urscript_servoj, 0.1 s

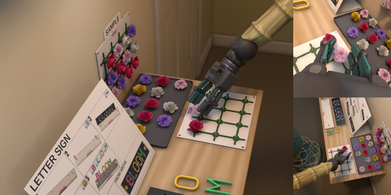R joints 143 27 23 120 29 -12 85, 699 -48 72, 28 65 -71, 91 -41 -1, 49. Torso joints 435. Base. Camera 110 869 963, 52 -58 -62, -77 -64 -5
servoj([2.5024, 0.4699, 0.4082, 2.0919, 0.5071, -0.2169, 1.4894])
rq_move(144)
set_torso([0.435])
set_base([0.000, 0.000, 0.0000])

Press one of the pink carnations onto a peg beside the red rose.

servoj([2.4889, 0.4620, 0.4085, 2.0911, 0.5058, -0.2040, 1.4844])
rq_move(177)
set_base([0.000, 0.000, -0.0001])
